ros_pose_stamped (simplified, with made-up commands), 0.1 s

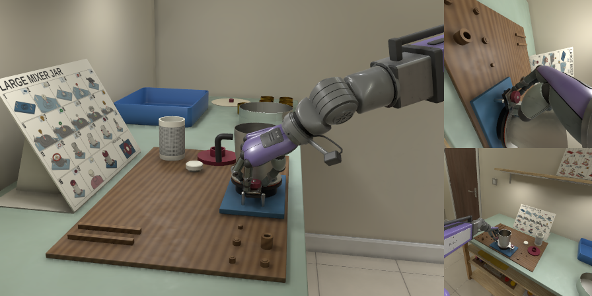R 666 93 75, 11 -51 -86, 97 24 -2, 25, tips 15 27 122, 25 67 123, 6 67 123, -8 28 66, -17 31 57. Base. Camera 707 933 406, 3 -95 -30, -100 -4 2
pose: {position: {x: 0.6664, y: 0.0927, z: 0.0752}, orientation: {x: 0.591, y: 0.761, z: -0.172, w: 0.207}}
gripper: {position: 0.0254}
thumb: {thumb_x: 0.0150, thumb_y: 0.0267, thumb_z: 0.1217}
index: {index_x: 0.0251, index_y: 0.0668, index_z: 0.1235}
middle: {middle_x: 0.0062, middle_y: 0.0675, middle_z: 0.1229}
ring: {ring_x: -0.0076, ring_y: 0.0285, ring_z: 0.0660}
little: {little_x: -0.0167, little_y: 0.0308, little_z: 0.0569}
base: {forward: 0.0000, left: 0.0000, turn_left: 0.000}

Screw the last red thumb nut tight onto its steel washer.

pose: {position: {x: 0.6654, y: 0.0921, z: 0.0753}, orientation: {x: 0.456, y: 0.850, z: -0.131, w: 0.231}}
gripper: {position: 0.0080}
thumb: {thumb_x: 0.0155, thumb_y: 0.0362, thumb_z: 0.1197}
index: {index_x: 0.0230, index_y: 0.0587, index_z: 0.1219}
middle: {middle_x: 0.0063, middle_y: 0.0628, middle_z: 0.1214}
ring: {ring_x: -0.0086, ring_y: 0.0311, ring_z: 0.0760}
little: {little_x: -0.0172, little_y: 0.0323, little_z: 0.0689}
